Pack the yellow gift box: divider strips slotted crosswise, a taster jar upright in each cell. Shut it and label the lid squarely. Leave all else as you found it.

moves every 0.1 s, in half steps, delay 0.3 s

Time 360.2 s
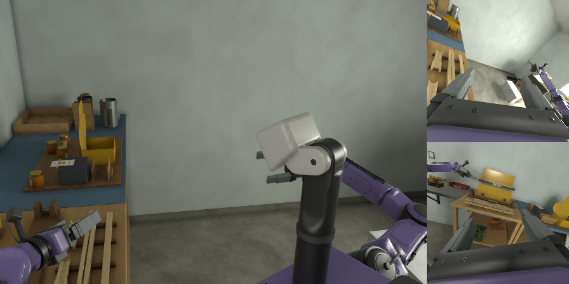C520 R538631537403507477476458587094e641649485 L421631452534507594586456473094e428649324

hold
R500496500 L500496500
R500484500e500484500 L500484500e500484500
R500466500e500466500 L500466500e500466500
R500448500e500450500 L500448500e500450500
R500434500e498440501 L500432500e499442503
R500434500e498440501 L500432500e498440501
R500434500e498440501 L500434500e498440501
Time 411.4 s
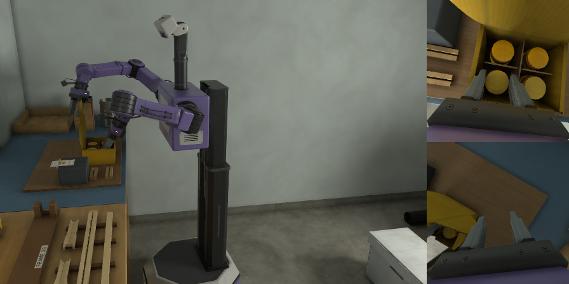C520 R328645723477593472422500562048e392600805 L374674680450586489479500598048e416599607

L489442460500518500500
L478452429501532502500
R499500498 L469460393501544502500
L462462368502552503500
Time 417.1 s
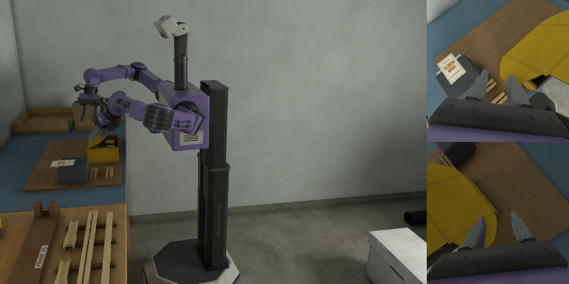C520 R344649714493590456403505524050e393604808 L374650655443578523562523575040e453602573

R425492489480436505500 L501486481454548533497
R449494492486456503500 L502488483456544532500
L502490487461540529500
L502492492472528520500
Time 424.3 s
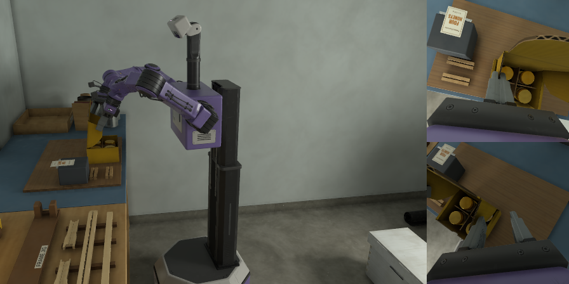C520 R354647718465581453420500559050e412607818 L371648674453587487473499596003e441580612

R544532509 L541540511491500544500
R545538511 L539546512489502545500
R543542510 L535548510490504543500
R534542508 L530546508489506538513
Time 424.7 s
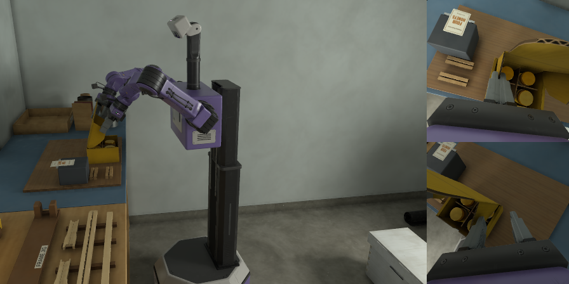C520 R358650718465581453420500559050e414609819 L375651675440578482470498595003e442578614

R524532505 L521534504492506527500
hold
R507510501
L504502500
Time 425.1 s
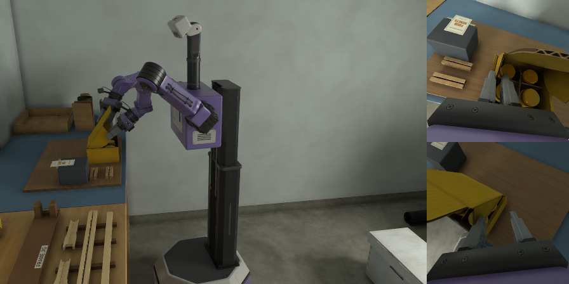C520 R364656720465581453420500559050e417613822 L380658677424561479472497596016e441576621

R502502499 L514494501497504499500
L526484501493508499500
L534476499492510498500
L537474493492510498500
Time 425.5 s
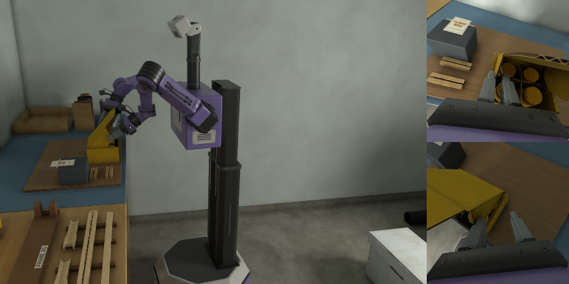C520 R365658720465581453420500560050e418615823 L381660677421558480473497596016e440576624

L533472477495512496500
L524472461498516492507
L508466454499526487500
L491464455499536482508
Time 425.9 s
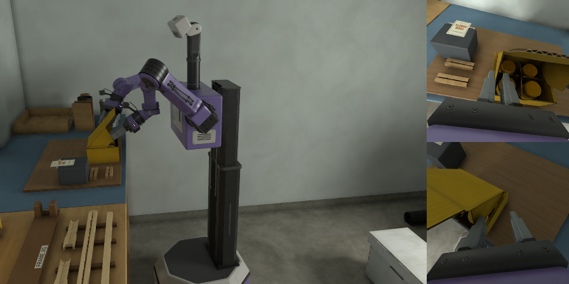C520 R365658720465581453420500559050e418615823 L386656677420558482478501598016e443573623

L472468463499546478500
L457478469498550476511
L447500470499550473500
L444522470500548475506
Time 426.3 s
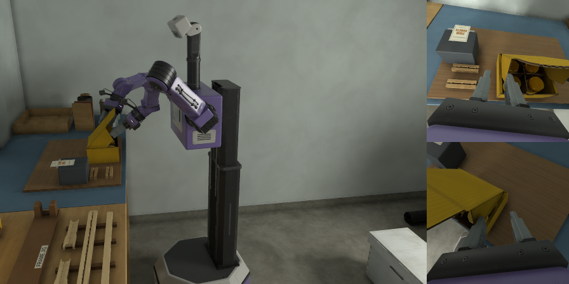C520 R365658720465581453420500559050e418615823 L387651670423563492492503600031e451573609

L455538470499544478500
L474546474500540479500
L495546482499538482500
L510540494497536483500
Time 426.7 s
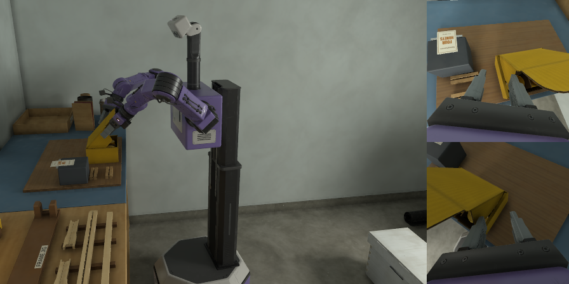C520 R365658720465581453420500559050e418615823 L380651666433573511519503598048e458580595

L520530512498530488500
L524522526498520492500
R503500501 L518516531
R503504501 L508512530
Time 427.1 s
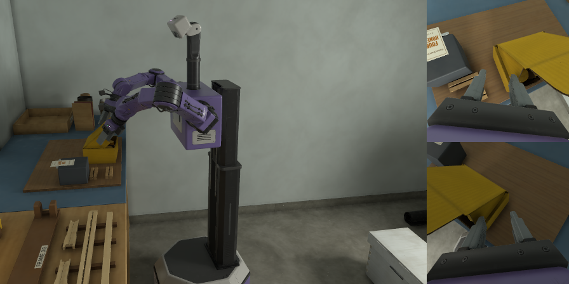C520 R365658720465581453420500559050e418615823 L378658663444579523539501592048e459586589

R503508501 L502512524
R505510502 L501512518
R505508502 L501510511
hold
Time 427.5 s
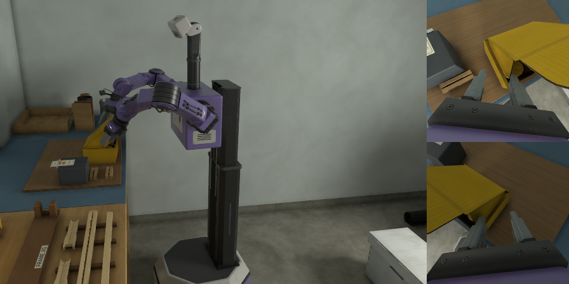C520 R365658720465581453420500559050e418615823 L381660668447581526544500590048e457587590

hold
hold
hold
R499486510500498500500 L512498489500502500500
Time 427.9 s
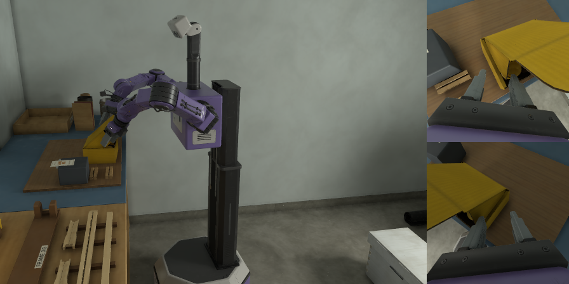C520 R366659720465581453420500559050e419615823 L381662670447581526544500590048e455587591

R499468519500496500494 L522494474502506499500
R500436512502490499500 L519494460502510499500
R506408490502482499489 L505494451502512499500
R513386458503474498500 L481498458500512500500
R521376431503470498487 L461500472500512500500
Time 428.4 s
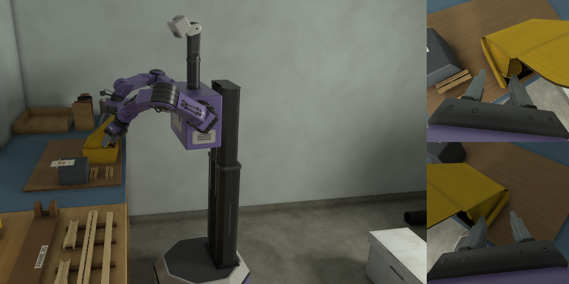C520 R366658722466581453419500559044e420616824 L382662668448581527545500589048e457587590

R529390417505472497500 L458502491
R537416410503476498487 L464502509
R547454409503480498500 L480502521
R553482410503484498495 L490502526
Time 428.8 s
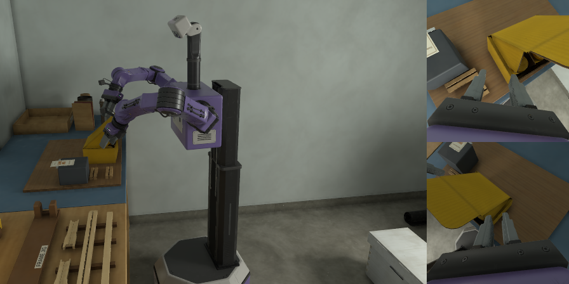C520 R367642718472582450413500550020e417609821 L381661662450581530551499586048e461590585

R551498420503486498500 L494500526
R545502433502488496500 L496500525
R531502457502490496500 L497506520500500500503
R518500479 L502512515500500500503
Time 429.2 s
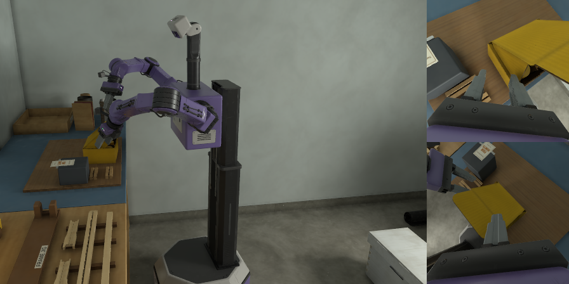C520 R373632704478584450408500539000e410596811 L377662664450581531553499585048e457590588

L503512510
hold
hold
hold
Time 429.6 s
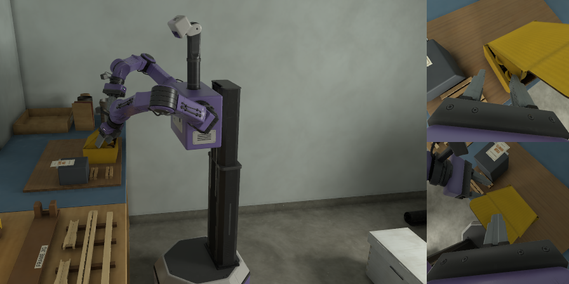C520 R379633695482585450406500534000e406592805 L376662667450581531553499585051e455590590

R500500500
hold
hold
hold
R515514503
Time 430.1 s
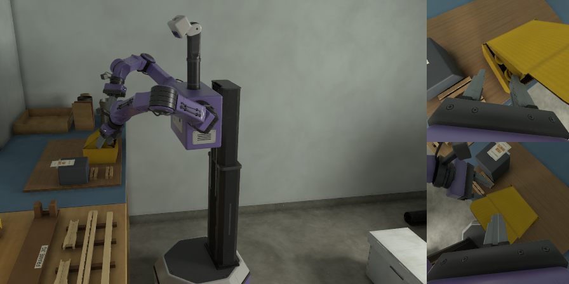C520 R380632695483585450406501533000e406592805 L377663667450581531553499585051e455590590

R530528504
R542542509
R544548509
R542554509
R535558505
R525562504500500500500
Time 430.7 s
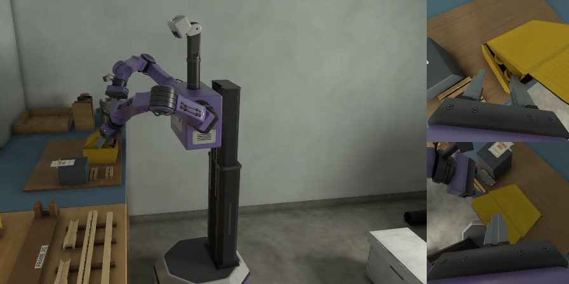C520 R383636696483585450406501533000e407592806 L377663667450581531553499585051e455590590

R515568503 L499496498500500500493
R503568501 L498488492501502502500
R490568499 L494476485501504502469
R476564498 L481460483
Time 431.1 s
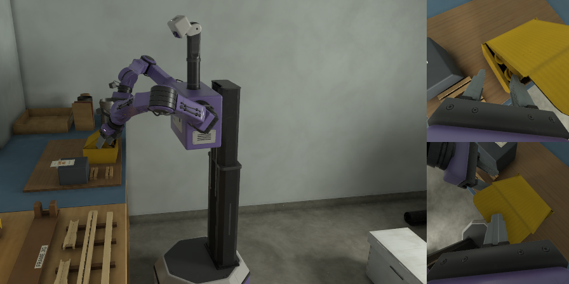C520 R388644697482585450406500534000e407595808 L377663667451581531553500585051e454590590

R466556496 L466444489500502500489
R466532496 L458438503500506500500
R470510496 L454440519500510500495
R480498497 L457448550500522500500
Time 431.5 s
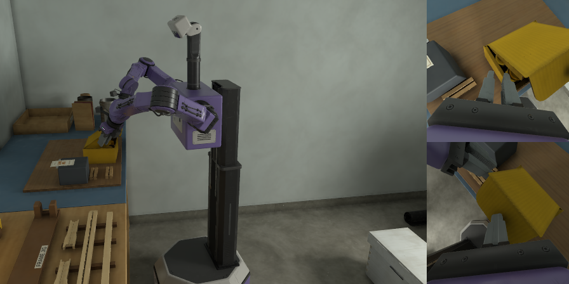C520 R387654696482584450406500533000e405597807 L376660666451581532554500584018e456590589

L463460574500532500500
L479478581500536500500
L493492573500532500500
L500500548500522500500
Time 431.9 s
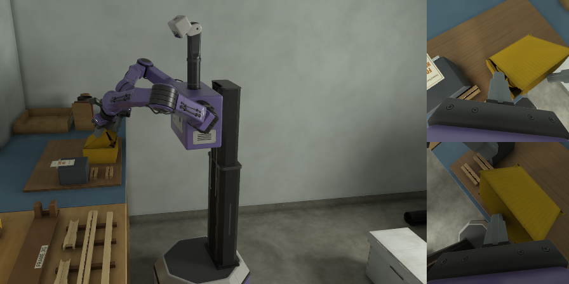C520 R384657696483585450406501533000e403598806 L369651668452581534558500582000e454589591

L501502527
hold
hold
hold
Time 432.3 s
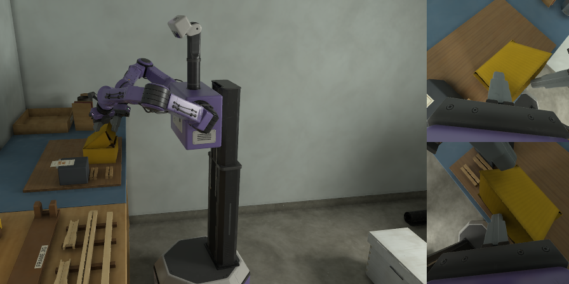C520 R383657696483585450406501533000e403598806 L367649679459581541571500570000e447590596

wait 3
L497502499
hold
hold
R494506501 L504506500
R493510499 L512512500500502500500
R491514500 L514516501
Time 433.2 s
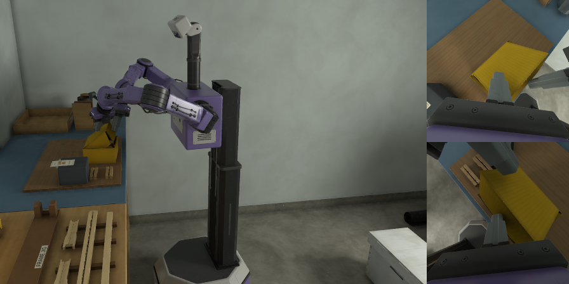C520 R383657696483585450406500533000e403598806 L367649680460581542572500569000e446590596

R493518499 L514516501
hold
hold
hold
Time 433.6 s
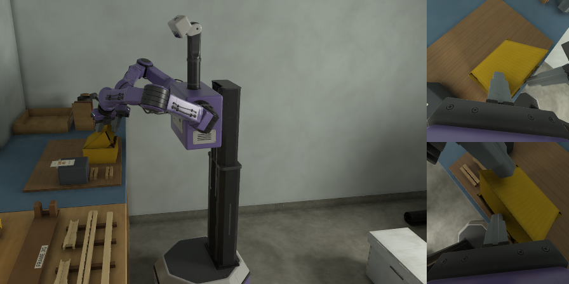C520 R383657696483584449406500533000e403598806 L369650681460581543573500568000e446591596

hold
hold
R496502500
hold
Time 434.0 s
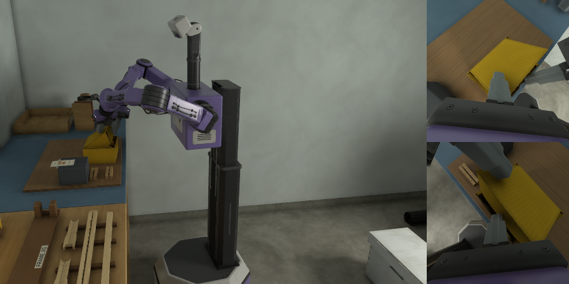C520 R382659696483585450406500533000e403599805 L370651681460581543573500568000e447591595

R497504499 L503504501
R500514500 L512512500
R505526502 L520518503
R508534502 L523526503
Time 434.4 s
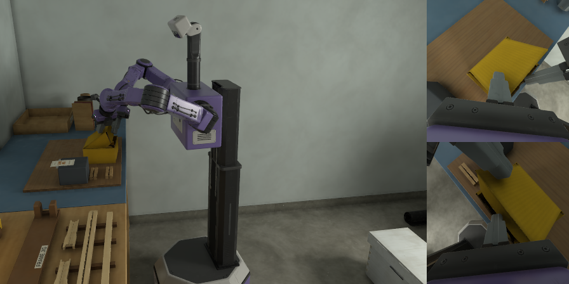C520 R382659696483585450406501533000e403599805 L370651681460581543573500568000e447591595

R510534501 L524530502501500497500
R513520502 L523534503
R515498503499504498500 L518538504
R511462499492514498500 L519546505
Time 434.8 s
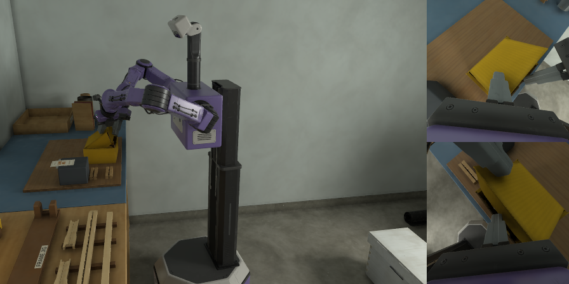C520 R384662696483584449406500533000e403599806 L371652681458580543573501569000e447591595

R502428495481526495500 L522556506
R480404488469536490500 L527572508e488506507
R453400483460544486510 L532588507
R501528502508490502506 L497502499499500498510
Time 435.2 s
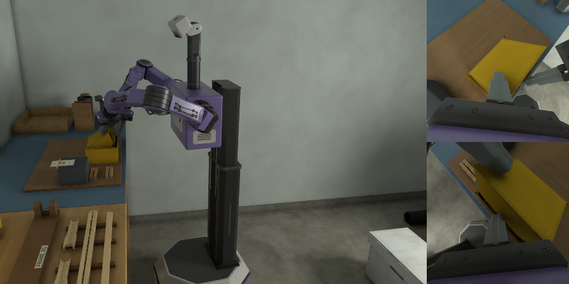C520 R386661696482584448407502536000e403600806 L373652681456579544572502569000e449591594

L496502500499500494505
hold
hold
L494504501
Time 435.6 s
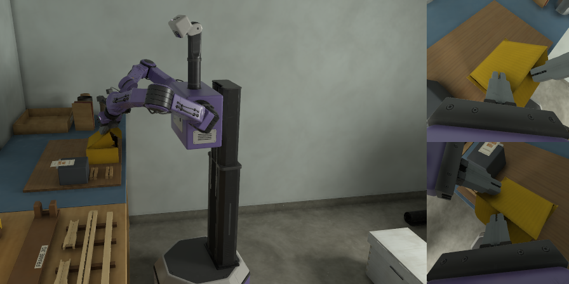C520 R384651695477578442411508546001e406600810 L373652680453577544572504570007e450590593

hold
R498504501502500499495
R496500500 L495496498504496495500
R493496499 L492488493513488490500
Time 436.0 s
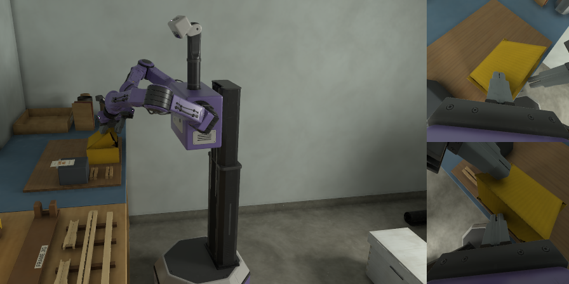C520 R387658696480582447408503539002e405600808 L373652680455578544572502569000e450590593

R487488498 L488482486524488493500
R485482497 L485480478533490497500
R487482498 L487484477534496504500
R487484498 L491490480528498505500
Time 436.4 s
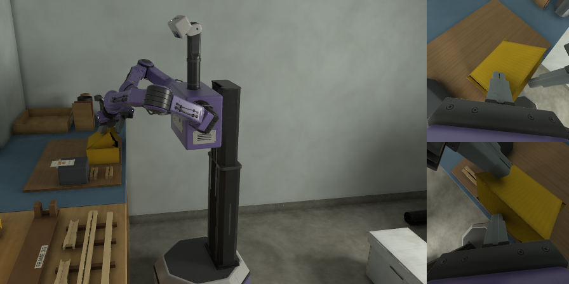C520 R386658696481583447408503539000e404600808 L372651680456577545570498571000e450590593

L495494487519498505500
R493494499
hold
hold
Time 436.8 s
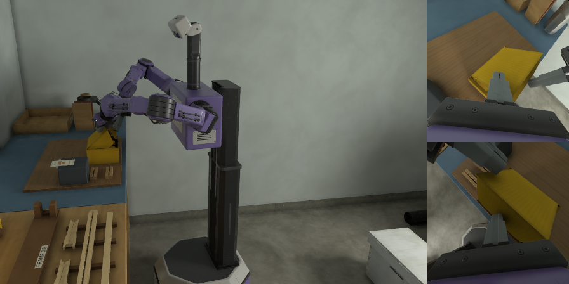C520 R385655696481583447408503539000e405599807 L370649677454569556568487572000e453597587

L497502499
hold
hold
hold
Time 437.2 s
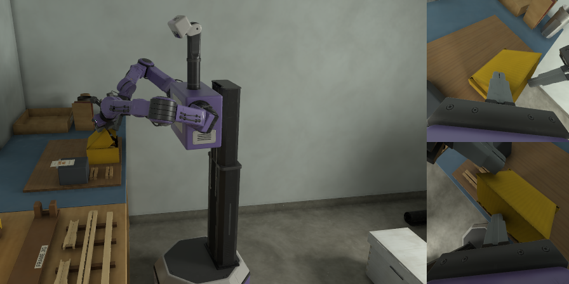C520 R384655695481583447408503539000e405599807 L370648676453566558568485572000e454599585

hold
hold
R500510500 L503502505492500498500
R501518502 L507502512482500496500
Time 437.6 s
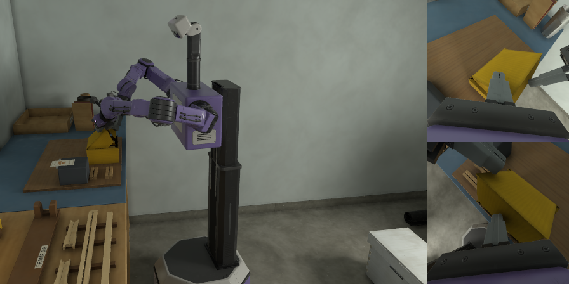C520 R384655695481583447408503539000e405599807 L370648676453566558568485572000e454599585

R503528501 L511506519473500492500
R503532501 L512510521467500491500
R501532502 L514514520467498491500
R501530502 L513516515471500493500
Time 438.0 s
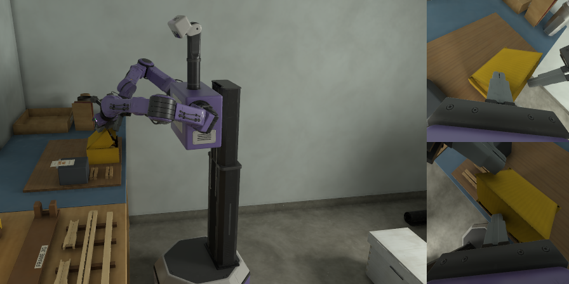C520 R385656695481583447408503539000e404599807 L371649677453570555568488573000e453597586

R501522502 L510512510479500496500
hold
R498506501
hold
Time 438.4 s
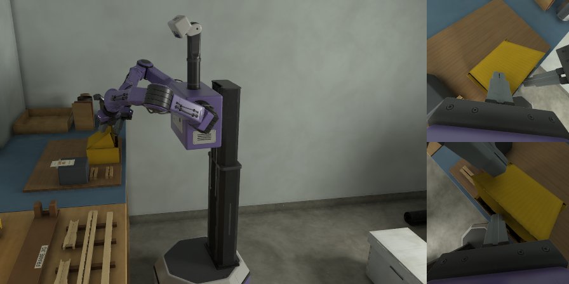C520 R385660696481583447408503538000e404600807 L373651680457580542567497574000e450590593

L500502500
hold
hold
hold
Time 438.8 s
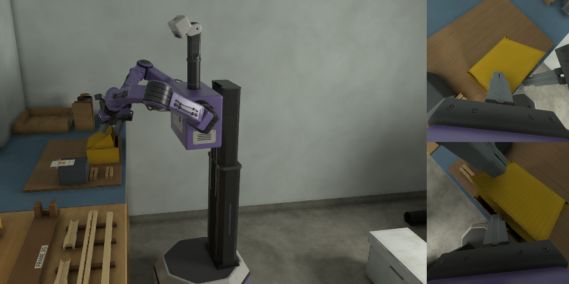C520 R386661696481583447408503538000e403600807 L374651681457581540567499574000e449588596

hold
hold
R498508501 L505510502
R501514502 L511518503500498500500
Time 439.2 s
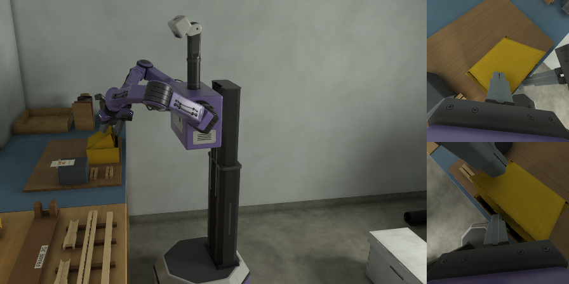C520 R386662696481583447408503539000e403600807 L374651681457581540567499574000e449588596

R504520502 L515524503
R505518502 L516526505
R512508505 L514522504
R517492506500502500500 L514522504
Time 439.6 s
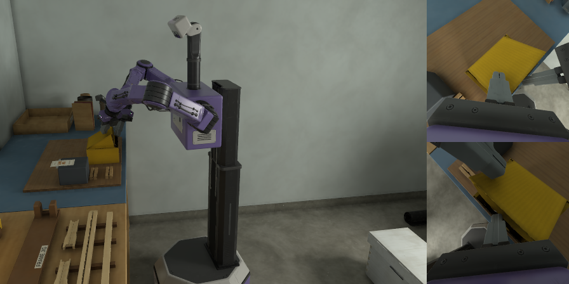C520 R386663696481583447408503539000e403601807 L375653681457581539567499574000e449588596

R516460505494510494500 L513522502500500500500
R510428501486522487500 L514526504
R493408492477534479500 L514526504
R475402484470542471510 L513526502
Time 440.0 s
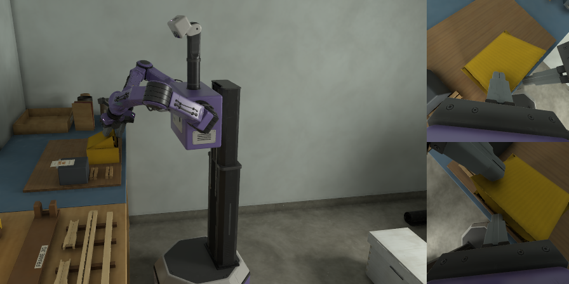C520 R388664696481583447408504539000e403601807 L377656681456581539567500575000e449588595

R450412476464546465506 L511528503
R429428469460548463500 L510528501
R408450463456548463497 L508530502
R392468455453546462506 L508528502
